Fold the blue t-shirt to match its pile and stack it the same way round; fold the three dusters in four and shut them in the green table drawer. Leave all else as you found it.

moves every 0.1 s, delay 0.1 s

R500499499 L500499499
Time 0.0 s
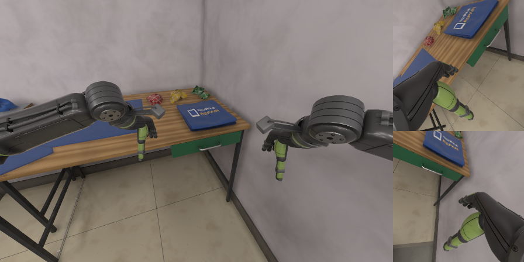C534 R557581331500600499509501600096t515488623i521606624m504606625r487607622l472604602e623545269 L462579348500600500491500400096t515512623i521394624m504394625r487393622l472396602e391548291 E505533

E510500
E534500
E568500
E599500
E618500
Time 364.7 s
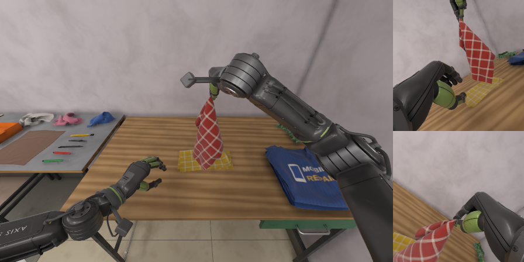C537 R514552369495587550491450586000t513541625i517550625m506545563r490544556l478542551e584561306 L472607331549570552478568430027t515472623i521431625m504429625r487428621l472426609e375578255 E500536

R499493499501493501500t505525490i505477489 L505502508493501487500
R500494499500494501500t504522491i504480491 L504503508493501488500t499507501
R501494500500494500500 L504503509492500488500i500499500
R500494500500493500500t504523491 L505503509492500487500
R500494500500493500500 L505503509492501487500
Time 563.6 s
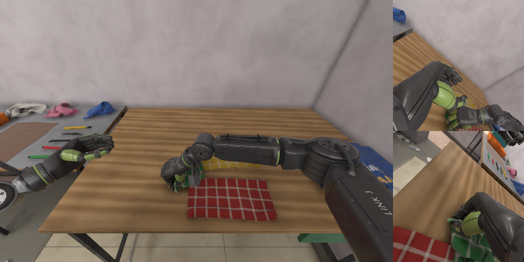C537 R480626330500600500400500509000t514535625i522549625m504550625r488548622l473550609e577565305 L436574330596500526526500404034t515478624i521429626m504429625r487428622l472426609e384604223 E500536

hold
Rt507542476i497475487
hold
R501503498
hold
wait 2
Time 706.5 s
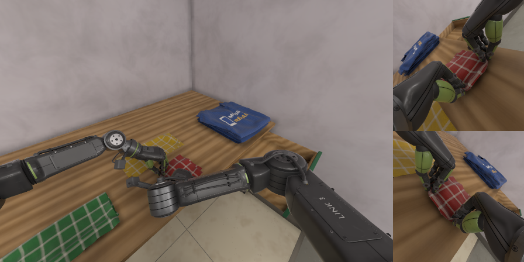C537 R485626329496599516530486594000t515541625i521552626m504553624r487547622l472549609e556575309 L468624348516599496407514467000t516462625i522448626m506450626r487453621l473451609e391569286 E500536

R502485499 L501485500500501500500
R503482500 L502481500
R503480500e501483503 L502480501
R504478501e501474504 L504478502t506457475m502513493
R505476503500501501500e503468504 L505476503500499501500
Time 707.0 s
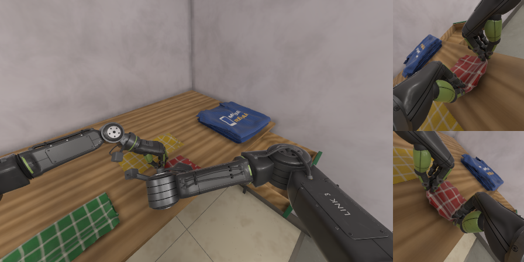C537 R486618329496599516531486594000t514541624i522552626m504552624r487547622l472549609e556571310 L468617349516599496406514468000t515461625i522449626m503452626r487453621l473451609e391567286 E500536

R507474505e506463503 L506474505
R509472506e507462501 L507473506500499500500e503494503
R510472506e509469499 L509472507500498500500e506487506
R510473507499501500500e509472498 L510472508e508484509
R510474507e510473497 L510473509500499500500
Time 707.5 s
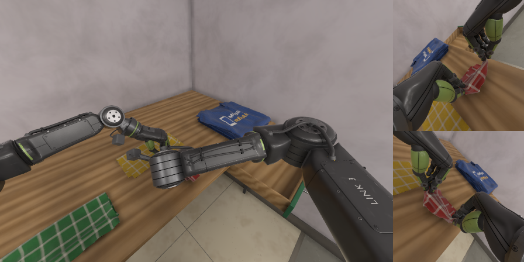C537 R490604332496599515532487594000t514542624i522552626m504552624r487547622l472549609e560553311 L472603352516599496407513466000t515461625i522449626m504451626r487453621l473451609e393561289 E500536

R511474508500501500500e510476496 L510475509
R512476509 L510476509499499500500
R513476509501501501500 L511476510
R514477510 L513477511500499500500
R514479510 L513479511
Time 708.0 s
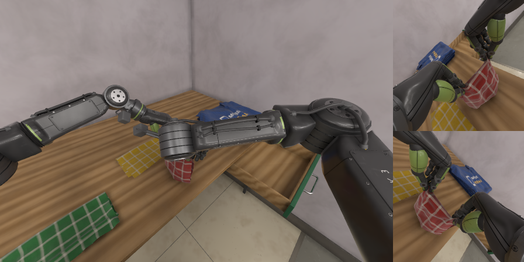C537 R495591338495599516534487593000t514542624i522552626m504552624r487547622l472549609e566542309 L477589357516599495407513464000t515461625i522449626m504451626r487453621l473451609e399555294 E500536

R511483508 L511483509500499500500
R508487506 L508487507
R505493502 L504492503
R503497500
hold
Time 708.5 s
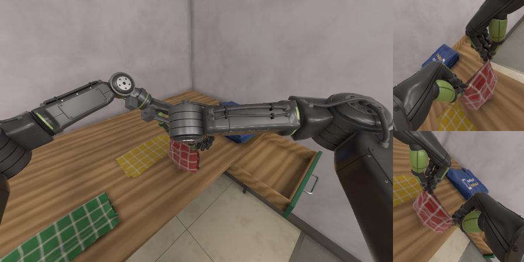C537 R500585341495599516534487593000t514542624i522552626m504552624r487547622l472549609e571539307 L481583361516599495408513463000t515461625i522449626m504451626r487453621l473451609e405551298 E500536

hold
L501499500500500500500
hold
hold
L500499499
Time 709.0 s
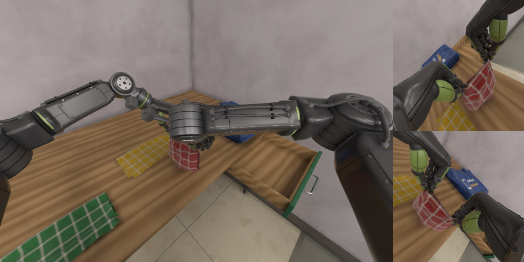C537 R500584342495599516534487593000t514542624i522552626m504552624r487547622l472549609e571539307 L481583361516599495408513463000t515461625i522449626m504451626r487453621l473451609e405551298 E500536

hold
hold
hold
hold
hold
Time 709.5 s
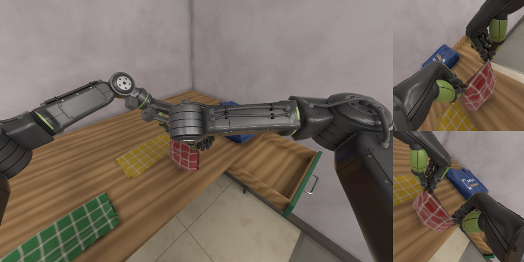C537 R500585341495599516534487593000t514542624i522552626m504552624r487547622l472549609e571539307 L481583361516599495408513463000t515461625i522449626m504451626r487453621l473451609e405551298 E500536

hold
hold
hold
hold
hold
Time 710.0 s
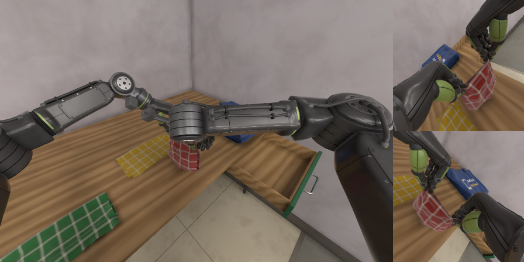C537 R500585341495599516534487593000t514542624i522552626m504552624r487547622l472549609e571539307 L481583361516599495408513463000t515461625i522449626m504451626r487453621l473451609e405551298 E500536

hold
hold
hold
hold
hold
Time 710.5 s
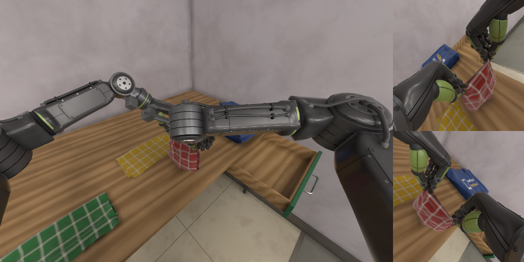C537 R500585341495599516534487593000t514542624i522552626m504552624r487547622l472549609e571539307 L481583361516599495408513463000t515461625i522449626m504451626r487453621l473451609e405551298 E500536

R502498498500498501500 L501498496500498500500
R504496498500495501500 L501497493500495500500
R506495497500492500500 L501495489501491500500e488491491
R507494496500489500500 L501494486500489500500
R507494496500488500500e521496494 L502493485500488500500
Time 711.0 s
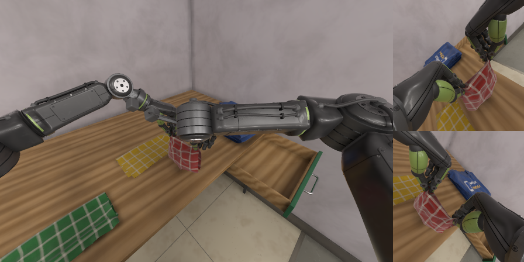C537 R501583341494599515526487596000t514542624i522552626m504552624r487547622l472549609e575539307 L481582358517599497412513455000t515461625i522449626m504451626r487453621l473451609e402549296 E500536

R507493497501488500500e520497494 L502493486500488500500
R507494497501488500500 L502493486500488500500
R507495497500488500500 L501494486500488500500
R507494497500488501500 L502494485500488500500
R507494496500488501500 L502494485500488500500
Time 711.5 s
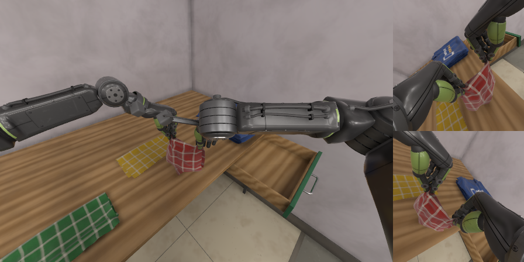C537 R504581340490599514503487599000t514542624i522552626m504552624r487547622l472549609e585539304 L481580351517599501424513436000t515461625i522449626m504451626r487453621l473451609e395544290 E500536

R507494496500488500500 L502493485500489500500
R507494497500488500500 L501494486500488500500
R507494497500488500500 L501494486500488500500
R507494497500489500500 L502494486500488500500
R506494498500491500500 L502494489500491500500
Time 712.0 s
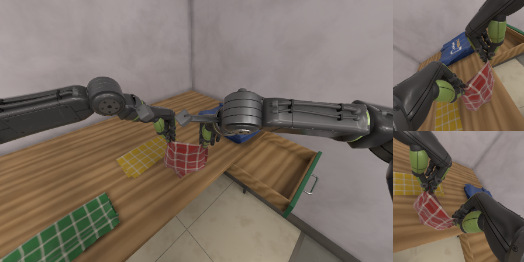C537 R507578339487599511481487597000t514542624i522552626m504552624r487547622l472549609e595541299 L482577344516599504440514421000t515461625i522449626m504452626r487453621l473451609e392539285 E500536

R504496498500493500500 L501496492500493500500
L500497495
R501499499
hold
hold
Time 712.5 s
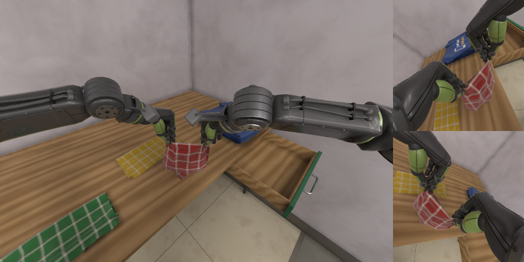C537 R509577338486599510473487595000t514542624i522552626m504552624r487547622l472549609e599542298 L482576342516599506447514417000t515461625i522449626m504452626r487453621l473451609e392537284 E500536

hold
hold
hold
B500500499
B504499493
B512497482
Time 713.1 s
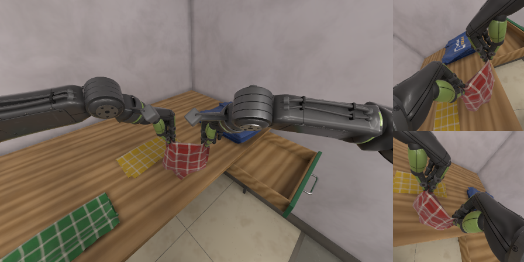C537 R509577338486599510474487596000t514542624i522552626m504552624r487547622l472549609e599542297 L482576342516599506447514417000t515461625i522449626m504452626r487453621l473451609e392537284 E500536

B521495468
B529493456
B537492445
R505499498500499501500 B543491436
B547489429
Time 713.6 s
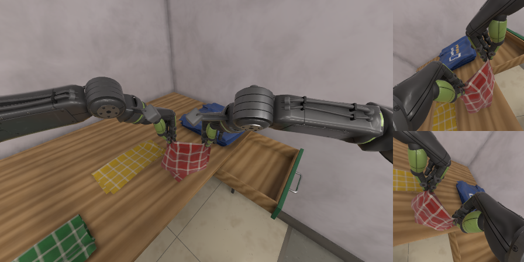C537 R510578338487599510474487596000t514542624i522552626m504552624r487547622l472549609e601542296 L483576342517598506447514416000t515461625i522449626m504451626r487453621l473451609e394537284 E500536

B548487426
B548486424
B547486424
Rt507540476 B546486428
L499500499 B542487434
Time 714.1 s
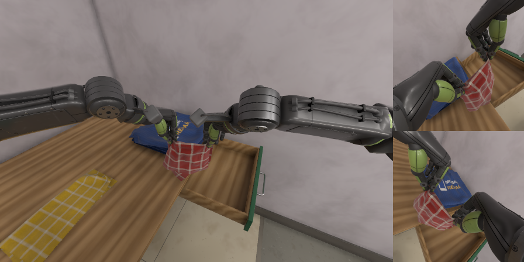C537 R511577336486598510473487595000t514542624i522552626m504552624r487547622l472549609e603542294 L484576340516599506447514417000t515461625i522449626m504451626r487453621l473451609e394536283 E500536

B537489441
B531492451
B525495463
B516497475
B507499488
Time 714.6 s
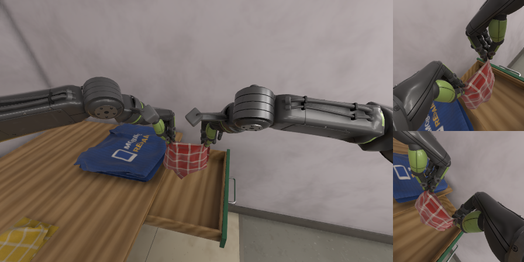C537 R508577338486599509473487595000t514542624i522552626m504552624r487547622l472549609e599542296 L482576341516599506447513417000t515460625i522449626m504451626r487453621l473451609e391537283 E500536

hold
R500498497
hold
hold
hold
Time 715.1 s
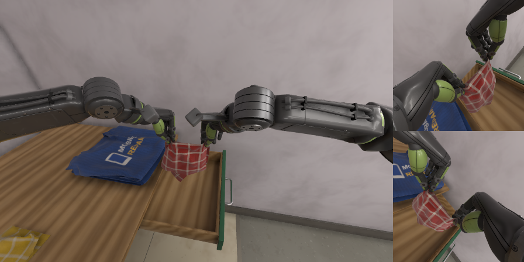C536 R509577338486598510473486595000t514542624i522552626m504552624r487547622l472549609e599542298 L482576342516598506447514417000t515460625i522449626m504451626r487453621l473451609e392537285 E500536

hold
L500498498500500500500
L500498498
hold
hold
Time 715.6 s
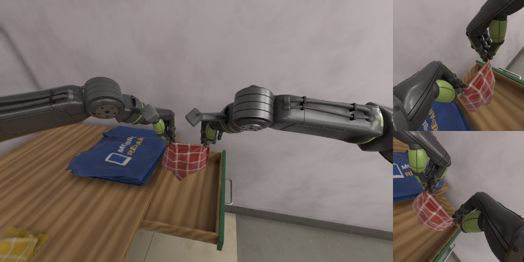C537 R509577338486599510473487595000t514542624i522552626m504552624r487547622l472549609e599542297 L482576342516599506447514416000t515460625i522449626m504451626r487453621l473451609e392537284 E500536

hold
hold
hold
hold
hold
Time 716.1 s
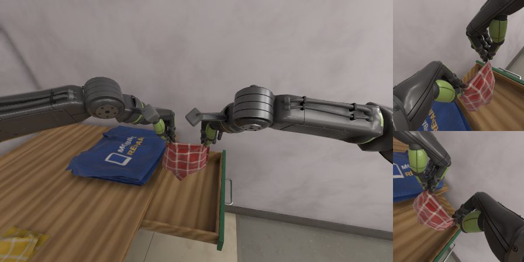C537 R509577338486599510473487595000t514542624i522552626m504552624r487547622l472549609e599542297 L482576342516599506447514416000t515460625i522449626m504451626r487453621l473451609e392537284 E500536

hold
hold
hold
R500499499
hold
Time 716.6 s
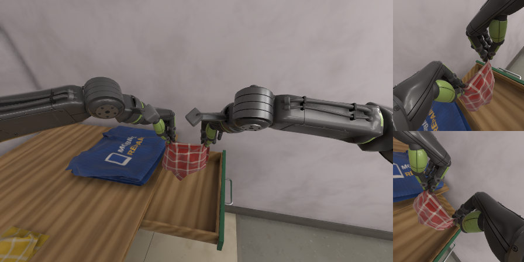C537 R509577338486599510473487595000t514542624i522552626m504552624r487547622l472549609e599542297 L482576342516599506447514416000t515460625i522449626m504451626r487453621l473451609e392537284 E500536

hold
hold
hold
hold
hold
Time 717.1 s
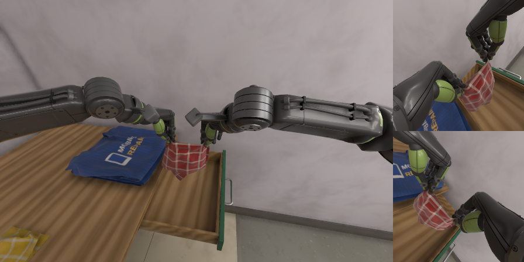C537 R508577338486599510473487595000t514542624i522552626m504552624r487547622l472549609e599542297 L482576342516599506447514416000t515460625i522449626m504451626r487453621l473451609e392537284 E500536

hold
B499500502
B497500509
B494499521
B490498534
B486497546
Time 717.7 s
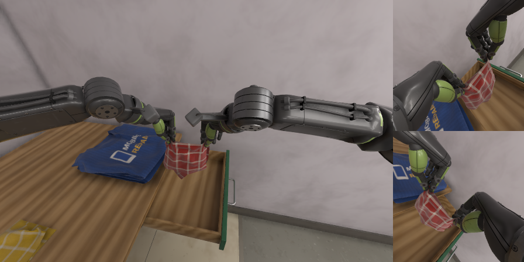C537 R508577338486599510473487595000t514542624i522552626m504552624r487547622l472549609e600542296 L482576342516599505447513416000t515460625i522449626m504451626r487453621l473451609e392537286 E500536

B483496556
B480495564
B478494571
B477493576
Ri496473486 B476493577
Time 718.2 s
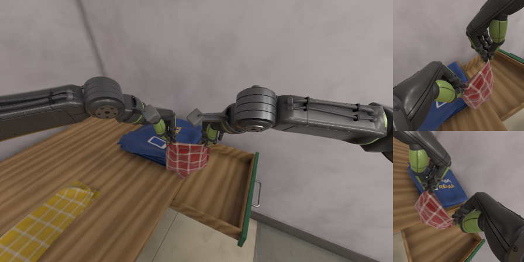C537 R510578336486599509473487595000t514543624i522552626m504552624r487547622l472549609e605542292 L483576340517598505447513416000t515460625i522449626m504451626r487453621l473451609e396536286 E500536

B476494577
B478495575
B480495570
B482496563
B484497555
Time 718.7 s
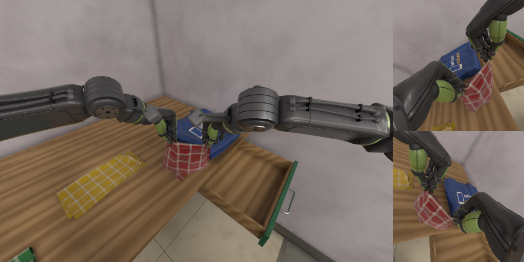C537 R510577337486599510473487595000t514543624i522552626m504552624r487547622l472549609e603542294 L483576341516599506447514417000t515460625i522449626m504452626r487453621l473451609e395536287 E500536

B486497546
B489498535
B494499522
B497499510
hold
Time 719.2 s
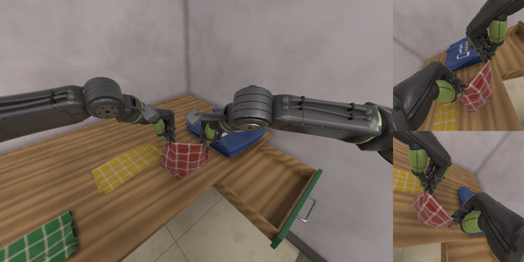C536 R508577339486599510473487595000t513543624i522552626m504552624r487547622l472549609e599542298 L482576342517598506447514416000t515460625i522449626m504452626r487453621l473451609e392537285 E500536

hold
hold
hold
hold
R500499499 L500499499
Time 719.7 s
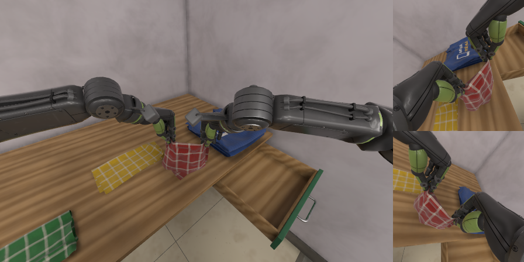C537 R508577338486599510473487595000t513543624i522552626m504552624r487547622l472549609e599542297 L482576342516599506447514416000t515460625i522449626m504452626r487453621l473451609e392537284 E500536

hold
hold
hold
hold
hold
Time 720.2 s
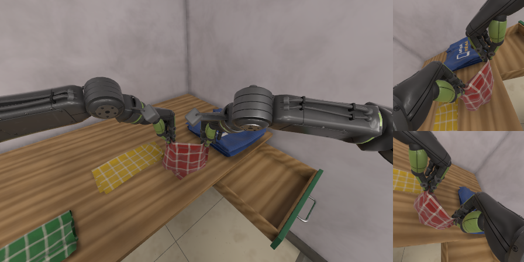C537 R508577338486599510473487595000t513543624i522552626m504552624r487547622l472549609e599542297 L482576342516599506447514416000t515460625i522449626m504452626r487453621l473451609e392537284 E500536

hold
R497499505501497500500 L497499501501497500500
R493499513501493501500 L494499504501493500500
R489499521502488502500 L490499506502488499500
R487498526503484502500 L488499508503484499500
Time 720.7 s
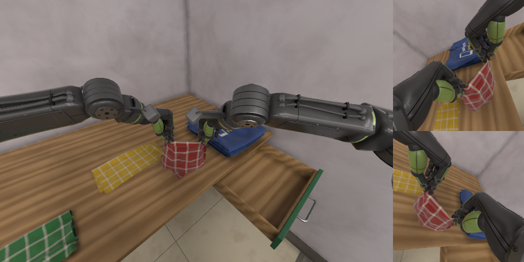C537 R506578342484598509466486593000t513543624i522552626m504552624r487547622l472549609e598543298 L480576343516598508453514413000t515460625i522449626m504452626r487453621l473451609e391537284 E500536

R486498527503483502500 L487499509503483500500
R485498527503483502500 L488498508503483500500
R485499526503483502500 L489498508503483500500
R486499524503483502500 L489499508504483499500
R487499523503484502500 L490500508503483499500e506495504
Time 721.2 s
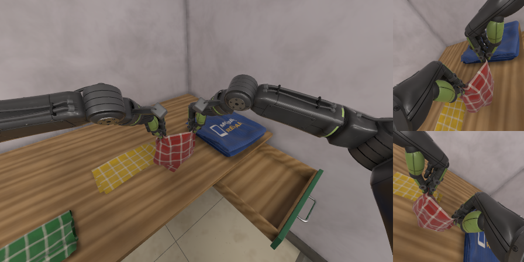C537 R498578357479597508440480577000t513543624i522551626m504552624r487547622l472549609e593548302 L473576349513598518482520404000t515460625i522449626m504452626r487453621l473451609e391536284 E500536

R487498522503484502500 L490500508503483500500
R486498520504483502500 L490498509503483500500
R486499519504483502500 L491500508503484500500
R486501519503486501500 L491502509502486500500
R486503519502489501500 L491504510501488500500
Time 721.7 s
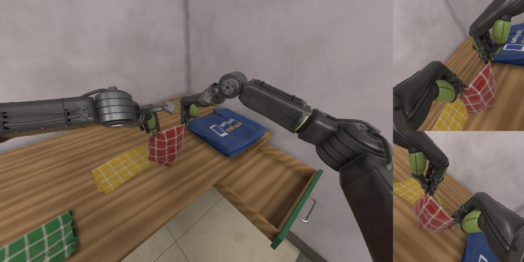C537 R490578368473596505420475555000t513543624i522551626m504553624r487547622l472549609e582554307 L467576354507596527512526404000t515460625i522449626m504452626r487453621l473451609e395534286 E500536

R486506518501491500500 L490507510500490501500
R487511515501492500500 L492510508500492501500
R492513509501493500500 L496513504500494500500
R498514503501495500500 L499515500501495500500e504504505
R504517497 L503517496e504504505
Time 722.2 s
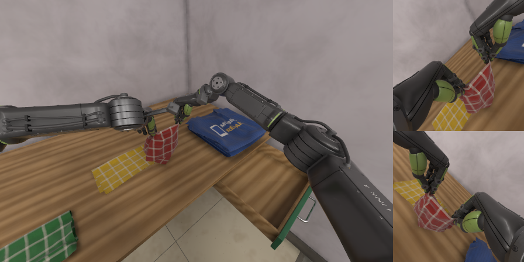C537 R483583376472596502413474542000t513544624i522551626m504553624r487547622l472549609e567558310 L463582359503596527527526407000t515460625i522449626m504452626r487453621l473451609e398536289 E500536

R508519492 L507518492
R510520490e517510497 L510520490
R510520489 L510520489
R509520489 L509520489499500500500
R509520489499500499500 L509520489
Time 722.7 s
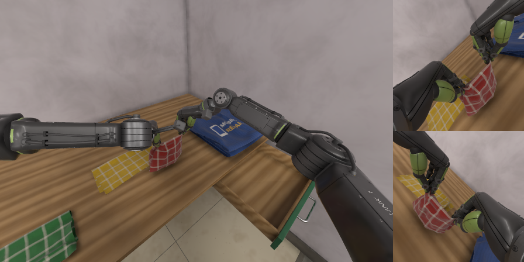C537 R487594372472596502413474541000t513544624i522551626m503553624r487547622l472549609e573564309 L467593355502596528528526408000t515460625i522449626m504452626r487453621l473451609e400540292 E500536

R510519488 L510520488499500500500
R511520488 L510519487499500500500e507507507
R511519487 L511518487e510506508
R511518487500500499500 L511518487499500500500e510508508
R512517486 L511518487e510510508
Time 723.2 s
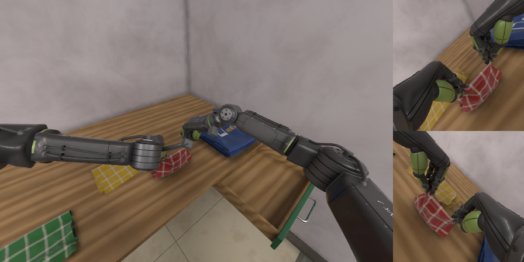C537 R492605366473596501412475541000t513544624i522551626m503553624r487547622l472549609e581571306 L472604349503596527528525407000t515460625i522449626m504452626r487453621l473451609e404545296 E500536

R512517486499499499500 L512517486499500499500e511510508
R512516485499499499500 L513516485498500499500
R512515485499500499500 L513515485
R513515484499500498500 L513515484498500500500
R513513483 L513513484
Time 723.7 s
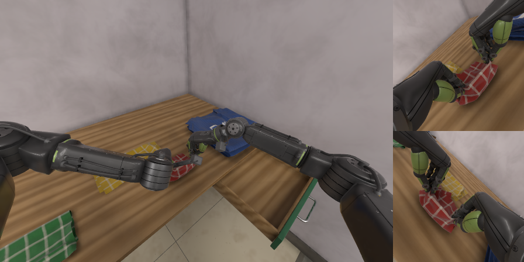C537 R498615359475597500412477541000t513544624i522551626m503553624r487547622l472549609e590575302 L479613341504597524528522407000t515460625i522449626m504452626r487453621l473451609e409550301 E500536

R513511484499500498500 L513511484498500499500
R513510484499500498500 L513511484498500499500
R513509484499500497500 L513509484498500499500e515507506
R513508483499500497500e514497492 L514509484497500499500e516505506
R513507483499500497500 L514507484497500499500
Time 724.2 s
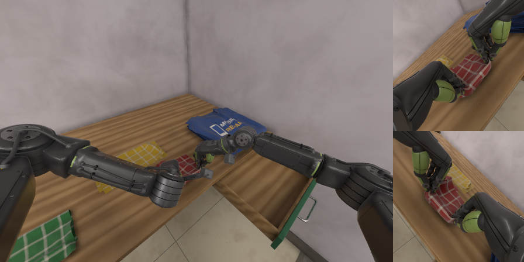C537 R506620350479598498411482542000t513544624i522551626m503553624r487547622l472549609e598576297 L486618333505598521528518406000t515460625i522449626m504452626r487453621l473451609e416553304 E500536

R513504485499500498500 L514505485497500499500
R511508486498499498500 L510506487
R508503490 L507502490
R504501494499500499500 L504501494499500500500
hold
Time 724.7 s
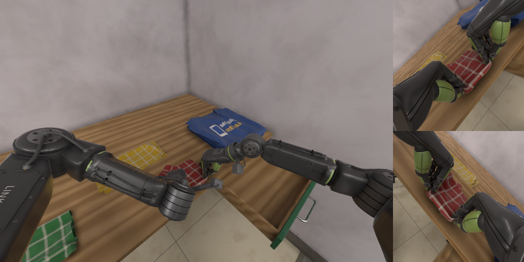C537 R512624344482598497410485542000t513544624i522551626m503553624r487547622l472549609e604576293 L491623326506598517528515405000t515460625i522448626m504452626r487453621l473451609e422558307 E500536

hold
hold
R499498499
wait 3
R500499499t507534480i496478489m501494496r500502500l500502500 Lt505463479i496522489m501509494r500498501l499498500
R500499498t504512493i498498498m501505499r500508500l498510501 Lt502484492i498505496m500495498r499488502l497489501
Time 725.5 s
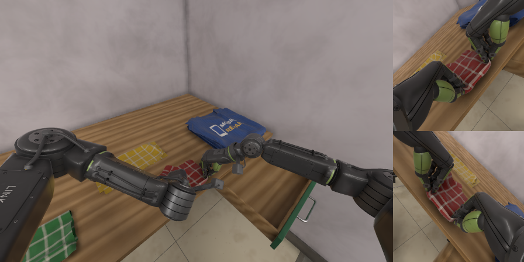C537 R512624344483598496410486542000t513544624i522551626m503553624r487547622l472549609e604576293 L492623326506599516528514405000t515460625i522448626m504452626r487453621l473451609e423558307 E500536

R501499498t502485500i500517501m500517501r498526502l499521501 L500499498t500511499i499485500m498483500r499478501l499477501
R501498497t502475501i499517499m500516501r499525500l500520500 L501499497t498522500i499480499m499477500r500478500l501476500
R501498497t503471502i499521498m500516501r501518499 L502498497t499526501i499479499m498480500r501485499
R502498497t501485501i499512499m500508501r502506498l501509499 L502498497t499515501i499489500m499489500r501492499
R502498497t500496500i500506500l501506499 L501498497t500504501
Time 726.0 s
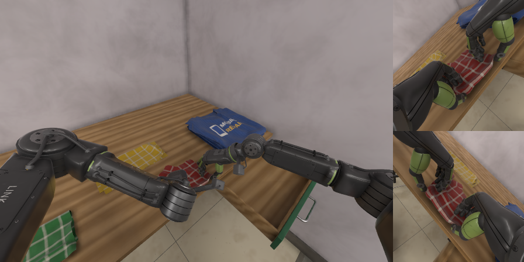C537 R512624343483598496410486542032t515523624i521569625m504571625r487573622l471571610e605576292 L492623326506599516528514405033t515477624i521428625m505429625r487429622l472425610e424558307 E500536

R501498497 L501498497i500501500
R501498497i500499500m500499500 L501498497t500499500
L501498497
R500498498
L500498499
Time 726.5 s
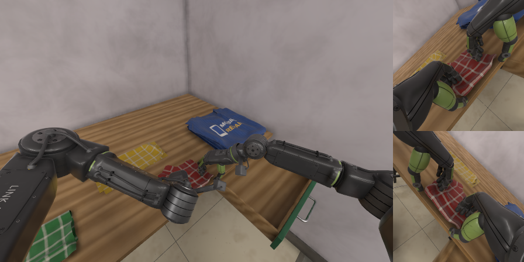C537 R513623342483598496410486542041t515519624i521575625m504574625r488575621l472577609e606576291 L493622325506599516528514405041t515481625i521426625m504425626r488425622l472424610e424558308 E500536

R500496499 L500496499
R500493499 L500494499
R500491499 L500491499
R499489499 L499488499
R499484499 L499484499e499490499
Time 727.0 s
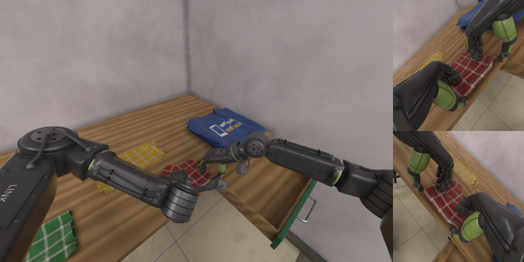C537 R513621342483598496410486542041t515519624i521574625m504574625r488575621l472577609e606575291 L493620324506599516528514405041t515481624i521426625m504425626r488425622l472424610e424557308 E500536

R499480499 L499481500e498485499
R500479499 L500479500
R500480499 L500480499
R500487499 L499488499
R499495499 L499495499
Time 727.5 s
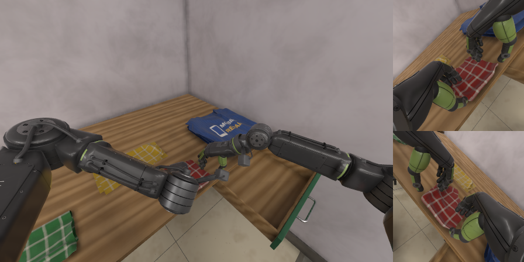C537 R513612342483598496410486542041t515519624i521574625m504574625r488575621l472577609e607571292 L493611324506599516528514405041t515481624i521426625m504425626r488425622l472424610e424551307 E500536

R499499499
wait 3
R499499499
hold
hold
R499499499
hold
hold
R498498498500503500500t500497500i500503500m500503500r500503500l500503500 L496498501500503500500t500503500i500497500m500497500r500497500l500496500
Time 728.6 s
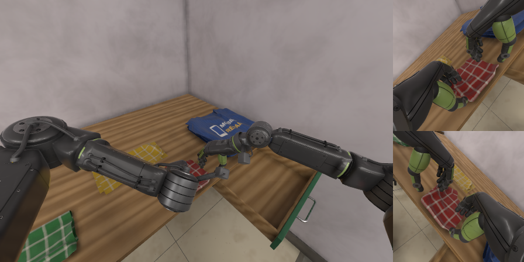C537 R513611342483598496410486542041t515519624i521574625m504574625r488575621l472577609e606571292 L493610324506599516528514405041t515481624i521426625m504425626r488425622l472424610e423551307 E500536

R497497497500508500500 L493497503500507500500
R495496495500512500500 L488497505500512499500t500502500
R493496493500515500500 L485496506500516499500
R492496492500517500500e499493502 L484495507501518500500
R492496492500518500500 L485496507501518500500
